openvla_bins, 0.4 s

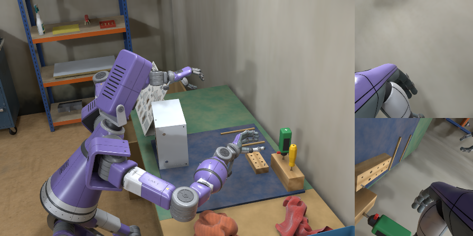R 348 109 1729, 98 -7 16, -17 -47 86, 62, tips 14 8 124, 21 85 125, 4 85 126, -12 85 122. L 107 -180 2066, 74 46 49, -61 76 21, 40, tips 15 -19 124, 21 -74 125, 4 -74 125, -13 -75 122. Base. Camera 1999, -6 -87 -49

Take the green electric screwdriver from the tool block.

174 144 155 131 146 135 163 128 128 128 128 128 128 128 128 128 128 128 128 128 128 128 128 128 128 106 128 128 128 128 128 128 128 128 128 128 128 128 128 128 128
